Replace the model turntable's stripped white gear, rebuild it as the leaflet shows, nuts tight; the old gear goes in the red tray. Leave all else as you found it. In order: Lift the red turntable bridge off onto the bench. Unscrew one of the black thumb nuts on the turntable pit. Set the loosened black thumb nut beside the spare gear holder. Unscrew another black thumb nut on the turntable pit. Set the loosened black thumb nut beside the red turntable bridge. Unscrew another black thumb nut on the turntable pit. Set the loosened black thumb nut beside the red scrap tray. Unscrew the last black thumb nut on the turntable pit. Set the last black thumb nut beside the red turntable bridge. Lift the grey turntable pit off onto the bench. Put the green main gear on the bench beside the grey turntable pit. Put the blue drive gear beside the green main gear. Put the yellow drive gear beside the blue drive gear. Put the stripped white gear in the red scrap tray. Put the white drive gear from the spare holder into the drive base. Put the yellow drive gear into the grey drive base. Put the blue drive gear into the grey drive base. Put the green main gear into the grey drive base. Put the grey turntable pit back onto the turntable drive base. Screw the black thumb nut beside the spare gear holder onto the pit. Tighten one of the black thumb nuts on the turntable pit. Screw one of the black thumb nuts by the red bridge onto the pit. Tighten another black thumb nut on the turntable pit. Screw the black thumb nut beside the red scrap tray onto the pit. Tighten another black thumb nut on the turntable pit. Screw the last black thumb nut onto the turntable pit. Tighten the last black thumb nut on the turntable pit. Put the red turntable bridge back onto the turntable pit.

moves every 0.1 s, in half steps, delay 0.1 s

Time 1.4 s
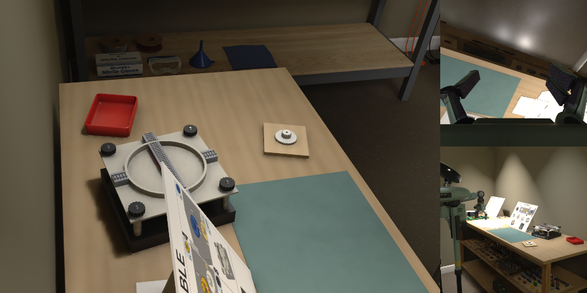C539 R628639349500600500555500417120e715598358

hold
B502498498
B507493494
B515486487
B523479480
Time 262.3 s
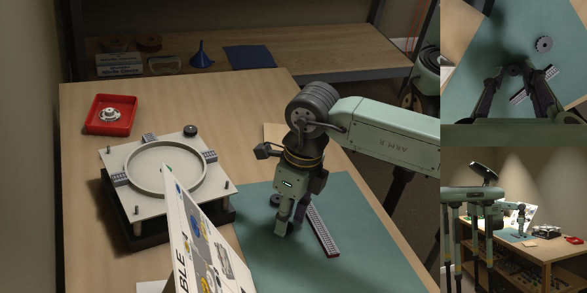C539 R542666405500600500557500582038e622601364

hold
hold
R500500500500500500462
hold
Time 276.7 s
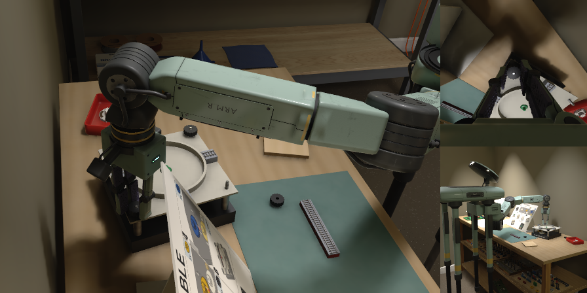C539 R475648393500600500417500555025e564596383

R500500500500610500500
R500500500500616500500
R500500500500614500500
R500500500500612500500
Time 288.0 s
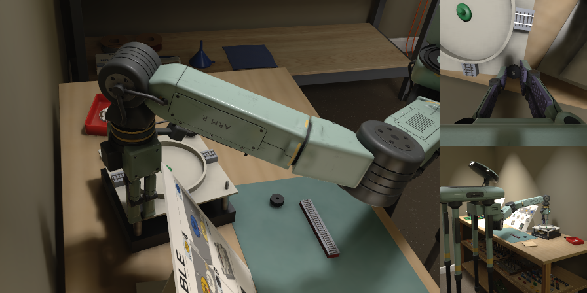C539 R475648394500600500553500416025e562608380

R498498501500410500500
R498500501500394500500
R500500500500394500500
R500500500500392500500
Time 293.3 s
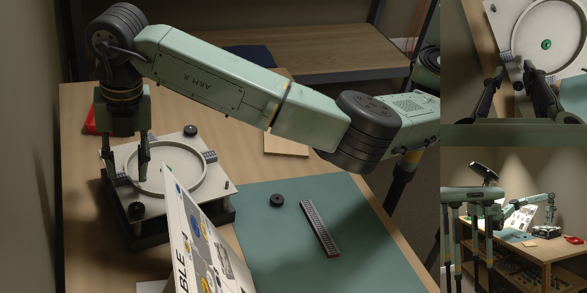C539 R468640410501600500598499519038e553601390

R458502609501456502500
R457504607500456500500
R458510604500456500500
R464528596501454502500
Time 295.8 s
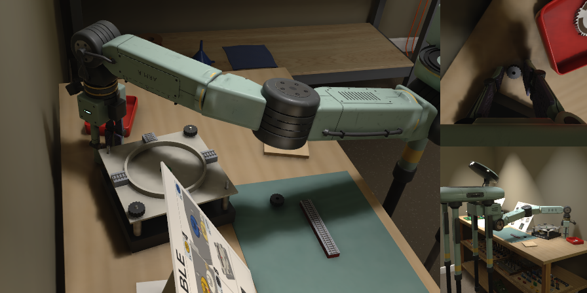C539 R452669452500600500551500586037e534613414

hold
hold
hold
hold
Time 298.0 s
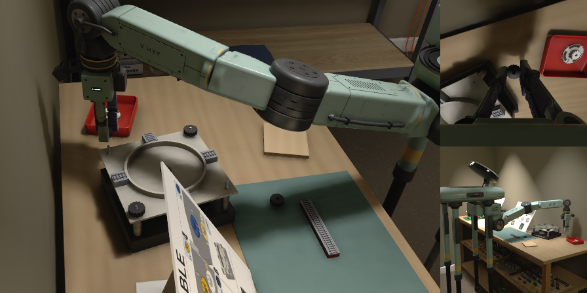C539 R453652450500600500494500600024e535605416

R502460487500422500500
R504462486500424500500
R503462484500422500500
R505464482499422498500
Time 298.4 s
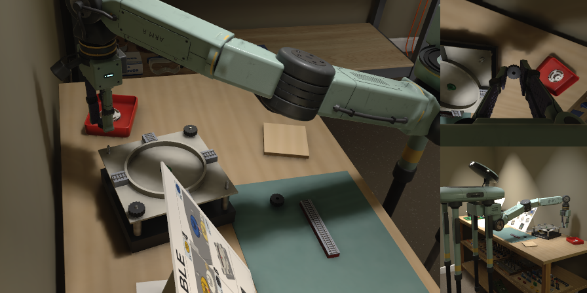C539 R453644447500600500442500581024e537600416

R506466479499422498500
R506468475500422500500
R506470473500422500500
R507470470500422500500
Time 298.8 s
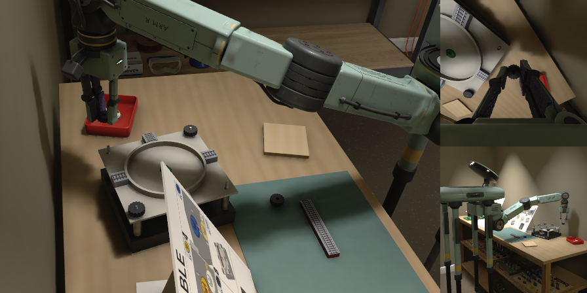C539 R454637443500600500408500539024e538596416

R506472468500422500500
R508474466500422500500
R508476466500422500500
R508484468499422498500
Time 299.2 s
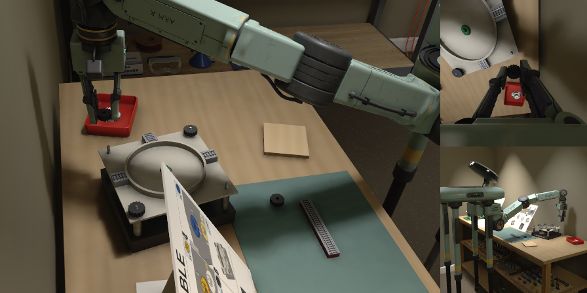C539 R456631436500600500401500484024e541592415

R506492473499426498500
R503506482500438500500
R502518493500452500500
R502516499500474500500
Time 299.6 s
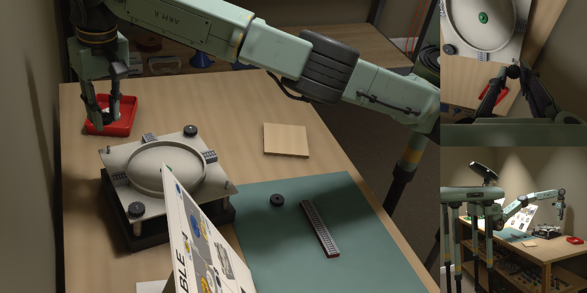C539 R457631431500600500420500440024e543590413

hold
R500500500500498500500
hold
hold
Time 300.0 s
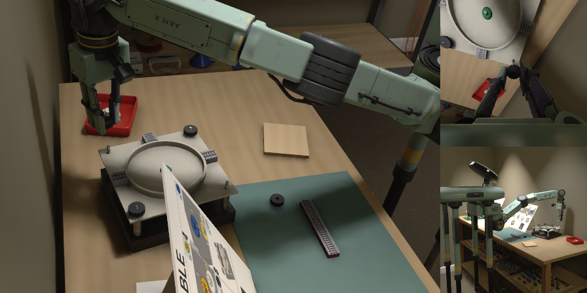C539 R457632431500600500425500434024e543590412

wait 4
R500522500
R501542502
R500552500
R501540502
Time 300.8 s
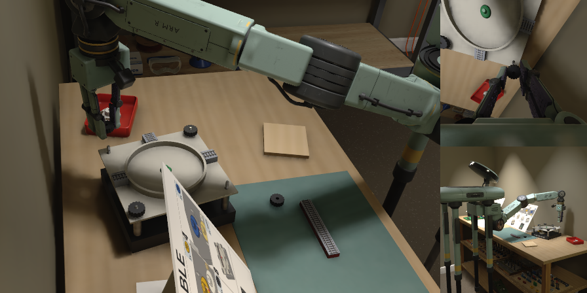C539 R457637431500600500425500434024e543592410

R502530499
R502522499
R500518500
R501516502
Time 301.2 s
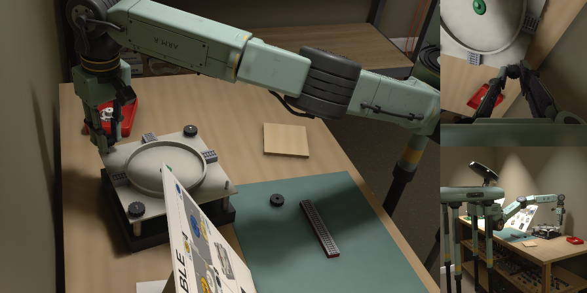C539 R457643431500600500425500434024e544594408

R500518500
R500518500500506500500
R500512500500546500500
R500504500501588502500
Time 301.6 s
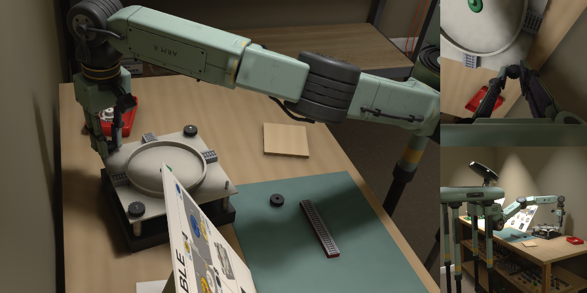C539 R457647432500600500424500435024e544595407

R499500498500612500500
R500500500500616500500
R500500500500618500500
R500500500500618500500
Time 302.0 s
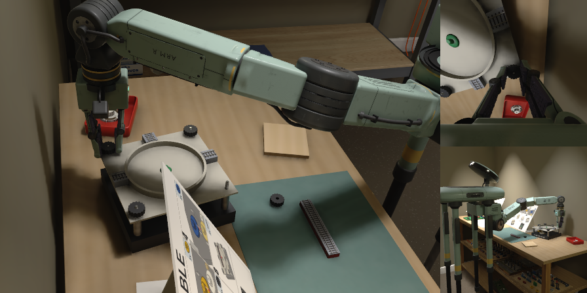C539 R457648432500600500400500499024e543598406

R500500500500618500500
R500500500500620500500
R500500500502618499500
R500500500502618499500
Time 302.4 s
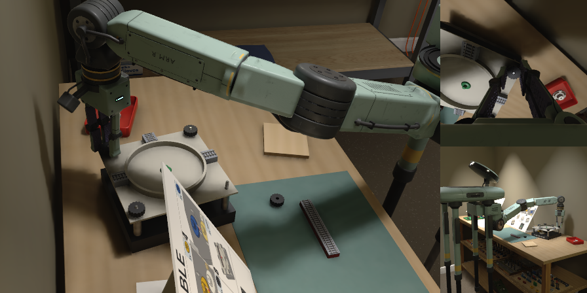C539 R457648432500600500432500573024e542600405

R500500500500618500500
R500500500500620500500
R500500500502616499500
R500500500502616499500
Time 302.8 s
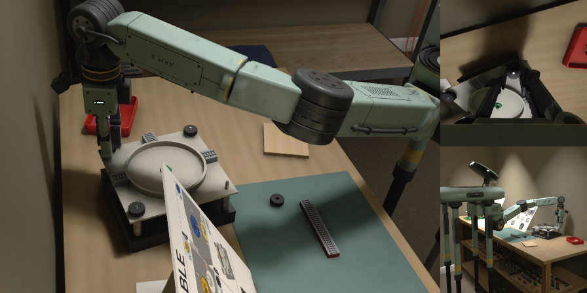C539 R457648432500600500509500600024e542602405

R500500500502618499500
R500500500502618499500
R500500500502618499500
R500500500502618499500
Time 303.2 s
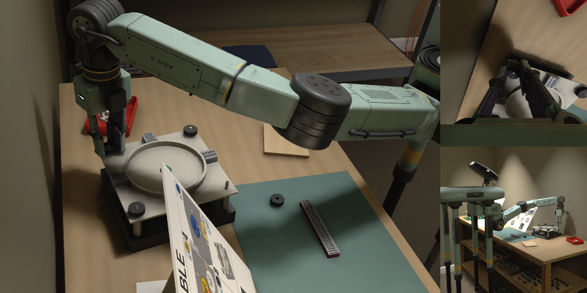C539 R457648432500600500579500561024e541604404

R500500500502620499500
R500500500502618499500
R500500500500620500500
R499500498500618500500
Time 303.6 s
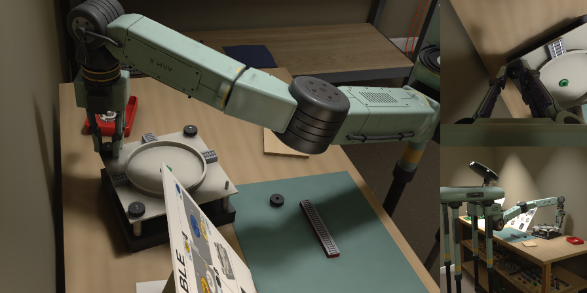C539 R457648432500600500598500483024e541606404

R499500498500616500500
R499500498501616502500
R499500498501618502500
R499500498501610502500
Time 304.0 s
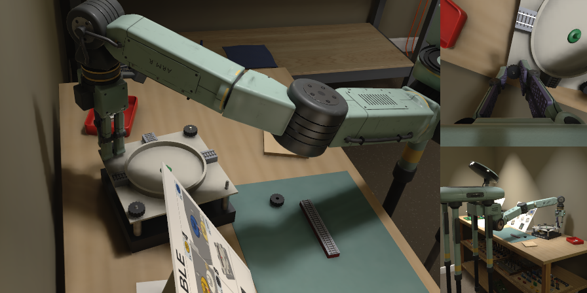C539 R457648432500600500553500415024e541607404

R499500498500572500500
hold
hold
hold
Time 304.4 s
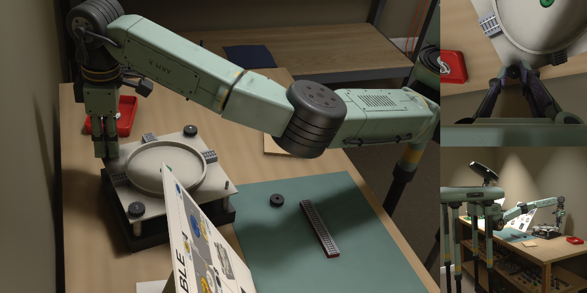C539 R457648432501600500504500400024e540608404

R499498498501490502510
R499498498501474502509
R500500500500440500500
R501500502500408500500
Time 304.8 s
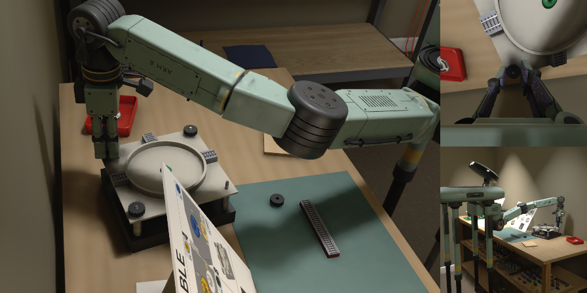C539 R457648431500600500511500401030e541608403

R501500502500390500500
R499500498500388500500
R500500500500388500500
R500500500500386500500
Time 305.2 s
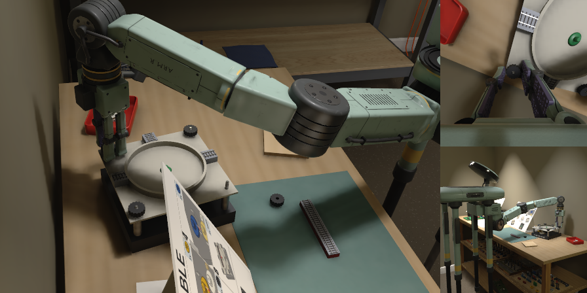C539 R457648432500600500573500432033e541607404

R500500500500386500500
R499500498500386500500
R500500500500388500500
R501500502500384500500
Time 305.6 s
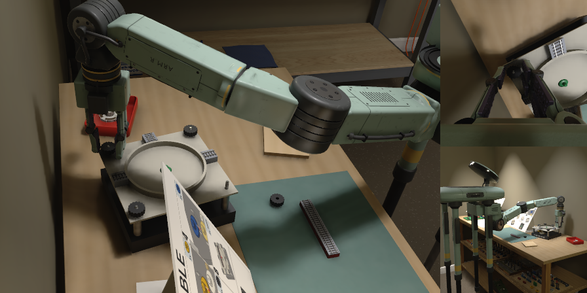C539 R457648431500600500600500505033e541605404

R500500500500384500500
R500500500500386500500
R500500500500388500500
R500500500500388500500
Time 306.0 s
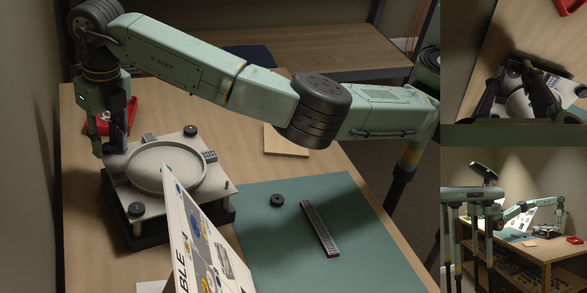C539 R457648432500600500565500576033e542604404

R500500500500386500500
R500500500500388500500
R500500500500386500500
R500500500500386500500
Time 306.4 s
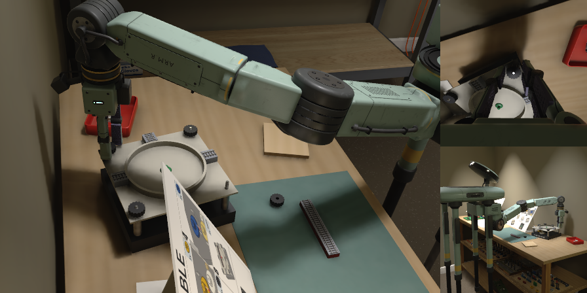C539 R457648432500600500491500600033e542602405

R500498500500386500500
R500500500500388500500
R500500500500386500500
R502500499500388500500
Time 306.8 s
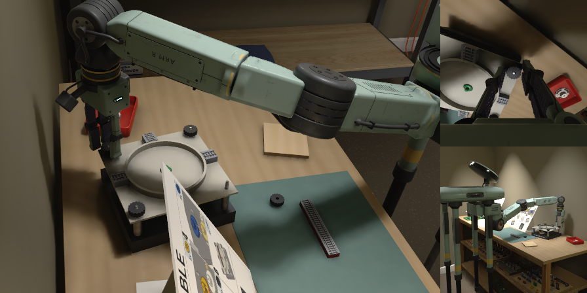C539 R457648432500600500422500562033e542600405

R500498500500388500500
R500500500500386500500
R500500500500386500500
R500500500500392500467
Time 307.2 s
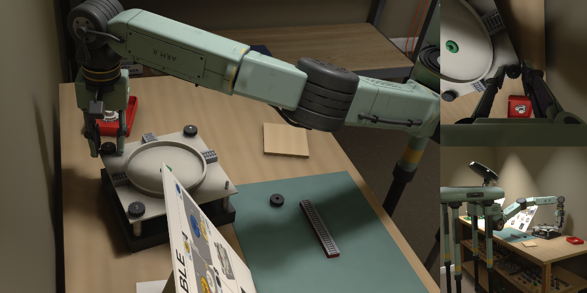C539 R457648432500600500401500488033e543597406

R500498500500420500500
R500500500500462500500
R500502500500526500500
R500502500500582500500
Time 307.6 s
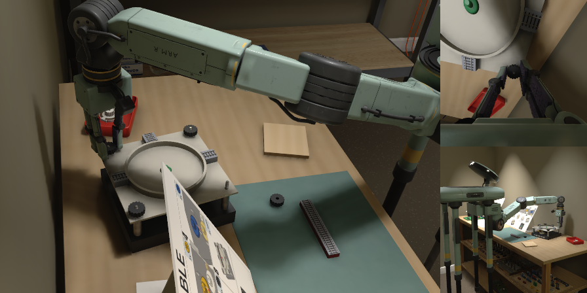C539 R457647432500600500422500437025e544595406

R500500500500610500500
R500500500500618500500
R500500500500618500500
R500500500500618500500
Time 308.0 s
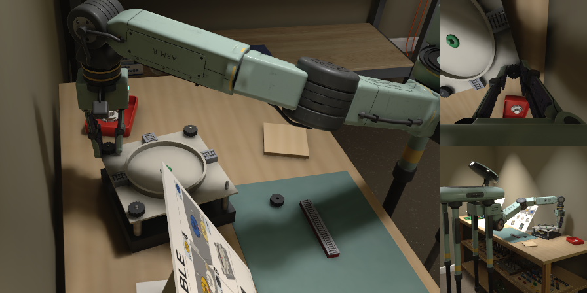C539 R457647432500600500400500500024e543597406

R500500500500618500500
R500500500500616500500
R500500500500616500500
R500500500500620500500
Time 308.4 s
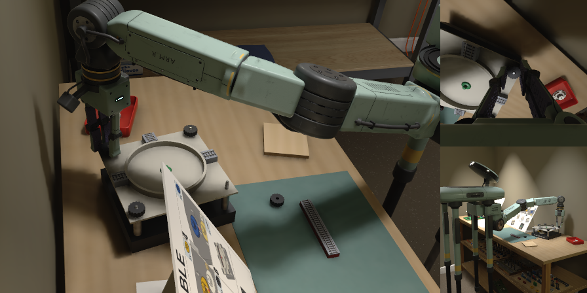C539 R457648432500600500432500573024e542600405

R500500500500618500500
R500500500500618500500
R500500500500616500500
R500500500500618500500
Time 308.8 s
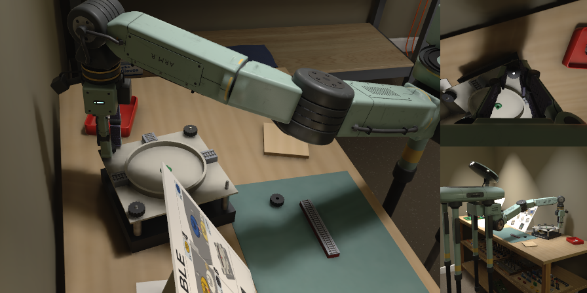C539 R457648432500600500509500600024e542602404

R502500499500620500500
R502500499500616500500
R502500499500618500500
R502500499500618500500
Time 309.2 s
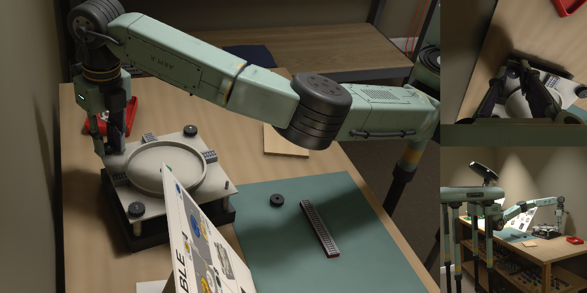C539 R457648432500600500579500561024e542604404

R502500499500618500500
R501500497500618500500
R501500497500620500500
R501500497500618500500
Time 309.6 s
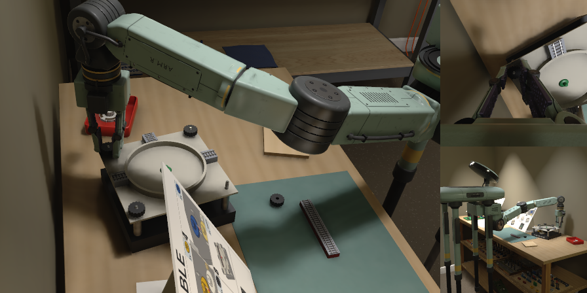C539 R457648432500600500598500483024e541606404

R499500498500616500500
R499500498500616500500
R499500498500618500500
R499500498500610500500
